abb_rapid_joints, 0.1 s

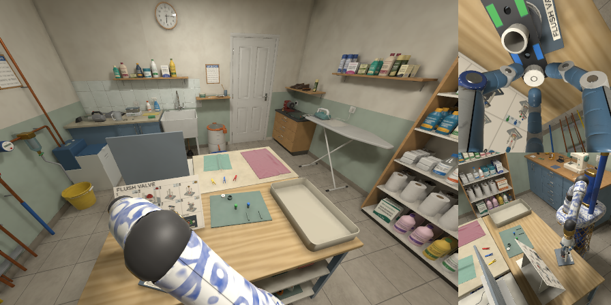R joints -61 39 -23 87 17 57 -70, 426 368 981, 0 0 -100, -24 97 0, 32, tips 0 -24 146, 21 12 146, -21 12 147. Torso joints 575. Base. Camera 27 128 1624, 83 -22 -51, -25 -97 0
MoveAbsJ [-60.5,38.7,-22.8,87.3,16.9,57.4,-70.5], vmax, fine, tool0;
g_MoveTo 31.5;
Set_thumb [0.0,-23.5,146.3];
Set_index [20.6,11.6,146.3];
Set_middle [-20.8,12.2,146.5];
Set_torso [575.5];
Set_base [0.0,0.0,0.0];

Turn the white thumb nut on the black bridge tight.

MoveAbsJ [-55.0,37.6,-14.6,88.0,11.3,55.6,-96.2], vmax, fine, tool0;
g_MoveTo 25.6;
Set_thumb [0.0,-19.5,146.3];
Set_index [16.6,9.6,146.3];
Set_middle [-16.8,9.2,146.5];
Set_base [0.0,0.1,0.0];
